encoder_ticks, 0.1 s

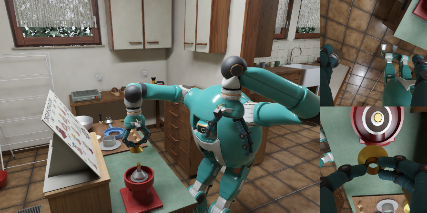R joints 123 37 -70 68 99 -101 76, 566 -24 229, -1 0 -100, 96 -28 -1, 16, tips 0 -19 129, 12 14 131, -12 15 131. L joints 132 91 -72 97 -64 115 -43, 440 337 357, 0 -1 -100, 9 -100 1, 126, tips 0 75 145, 12 -74 147, -12 -74 147. Torso joints 401. Base. Camera 983 697 685, -58 -75 -32, -79 61 -1
3447,2471,1248,2825,3178,896,2916,16,0,-19,129,12,14,131,-12,15,131,3550,3080,1228,3149,1317,3353,1556,126,0,75,145,12,-74,147,-12,-74,147,401,0,0,2048

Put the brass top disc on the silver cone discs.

3463,2367,1239,2677,3150,908,2856,1,0,-12,126,12,7,128,-12,7,127,3550,3080,1228,3150,1318,3353,1557,126,0,75,145,12,-74,147,-12,-74,147,401,0,0,2048
